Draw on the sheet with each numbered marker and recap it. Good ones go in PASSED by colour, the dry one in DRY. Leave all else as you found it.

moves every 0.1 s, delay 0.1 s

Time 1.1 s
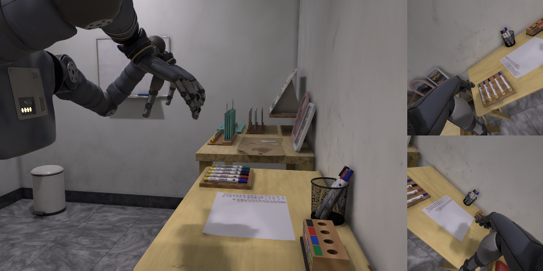C509 R481519453500600500600500493096t515488623i521606624m504606625r487607622l472604602e461471374 L484519554500600500400500507096t515512623i521394624m504394625r487393622l472396602e405524582

hold
hold
hold
hold
B500500504
B500500512
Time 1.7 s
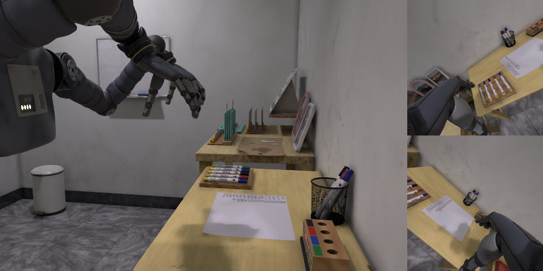C509 R481519453500600500600500493096t515488623i521606624m504606625r487607622l472604602e461469374 L484519554500600500400500507096t515512623i521394624m504394625r487393622l472396602e405523581

B500500524
L499500501 B500500535
B500500546
B500500555
L499500501 B500500563
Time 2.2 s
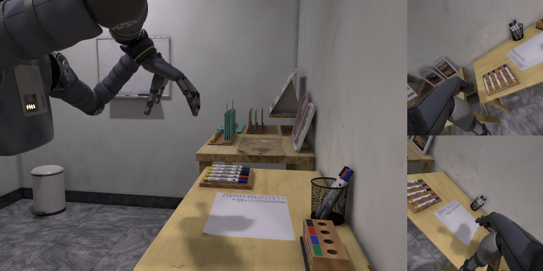C509 R480519466500600500600500505096t515488623i521606624m504606625r487607622l472604602e468469383 L470519567500600500400500495096t515512623i521394624m504394625r487393622l472396602e392523584

R499500501 B500500569
B500500575
L499500500 B500500578
R500499500 B500500580
R500499500 B500500581
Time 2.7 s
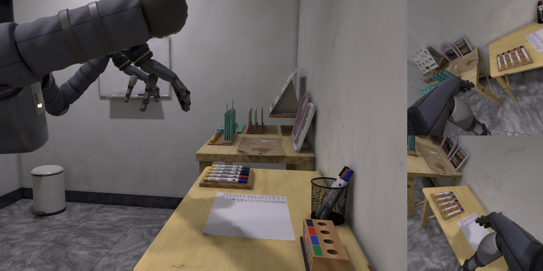C509 R472519495500600500595500531096t515488623i521606624m504606625r487607622l472604602e482469411 L435519589500600500405500469096t515512623i521394624m504394625r487393622l472396602e357523585

B500500580
B500500576
B500500571
B500500565
B500500558
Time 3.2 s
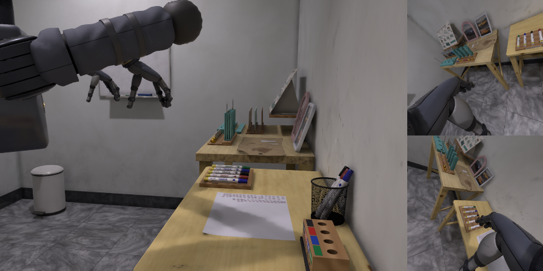C509 R455519521500600500583500556096t515488623i521606624m504606625r487607622l472604602e488469444 L394519602500600500417500444096t515512623i521394624m504394625r487393622l472396602e319524575

L501499499 B500500549
R501500499 B500500539
B500500528
B500500516
R501500498 L502500500 B502500506
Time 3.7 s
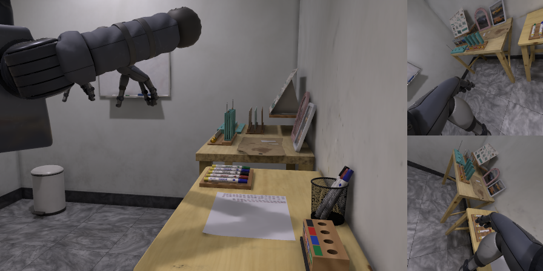C509 R443519533500600500573500568096t515488623i521606624m504606625r487607622l472604602e488469463 L371519603500600500427500432096t515512623i521394624m504394625r487393622l472396602e299523565

B511500500
R502500500 L502500500 B526500499
B540500499
B551500499
B556500499
